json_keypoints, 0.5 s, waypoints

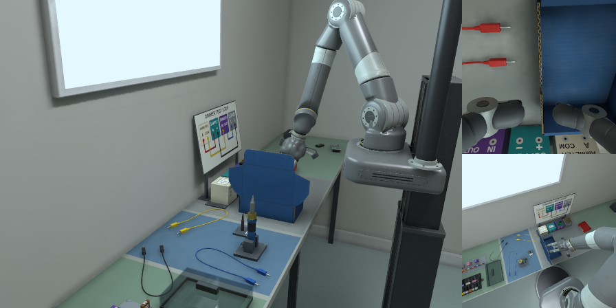R 408 -173 931, 26 0 -97, 16 99 4, 26, tips 0 -26 158, 30 125 157, 0 23 160, -30 125 157. Base. Camera 135 1336 1506, 31 -90 -30, -94 -33 2
{"arm": {"points": [377.1, -172.9, 1047.3, 404.8, -195.6, 930.4, 412.1, -150.1, 932.4], "thumb": [0.0, -26.0, 157.8], "index": [30.3, 124.7, 157.0], "middle": [0.0, 23.4, 160.3], "ring": [-30.3, 124.7, 157.0]}, "base": [0.0, 0.0, 0.000]}

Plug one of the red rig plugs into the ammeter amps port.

{"arm": {"points": [376.6, -171.5, 957.2, 406.7, -190.4, 840.3, 409.6, -144.5, 842.7], "thumb": [0.0, -26.2, 158.3], "index": [30.3, 124.6, 156.7], "middle": [0.0, 24.0, 159.9], "ring": [-30.3, 124.6, 156.7]}, "base": [-0.2, 0.0, 0.000]}
